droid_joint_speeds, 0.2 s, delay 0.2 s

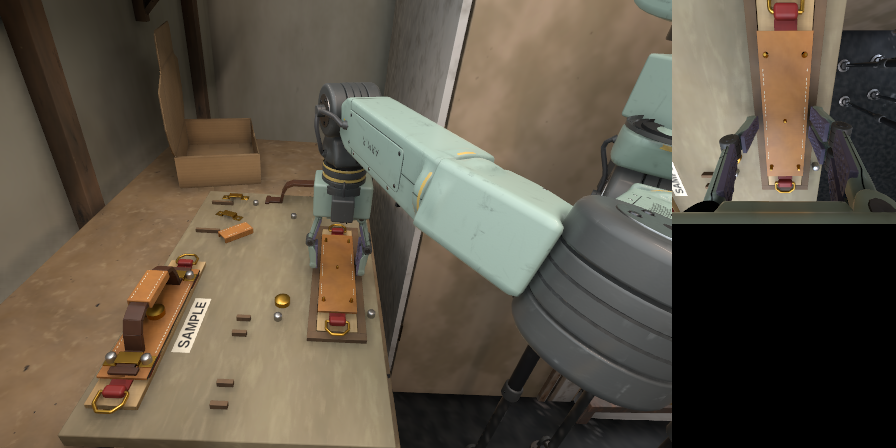R joints -42 102 82 122 76 90 20, 600 -145 58, 0 0 -100, -98 19 0, 64. Torso joints 619. Base. Camera 716 332 436, -19 -82 -53, -98 19 6

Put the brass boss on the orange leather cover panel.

[-0.06, -0.05, -0.04, -0.42, 0.05, 0.16, 0.91, 0.73, 0.000, 0.000, 0.000, 0.00]
